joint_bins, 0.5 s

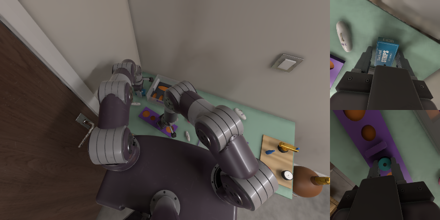R joints -47 66 34 78 -5 -14 1, 332 115 809, 18 23 -96, 79 -61 0, 30. L joints 17 87 17 40 0 36 80, 532 335 802, 0 -1 -100, 99 14 0, 62. Torso joints 864. Base. Camera 3 18 1718, 42 11 -90, 25 -97 0

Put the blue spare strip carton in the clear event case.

128 128 128 128 127 128 129 171 127 128 127 128 125 129 131 93 128 128 128 128
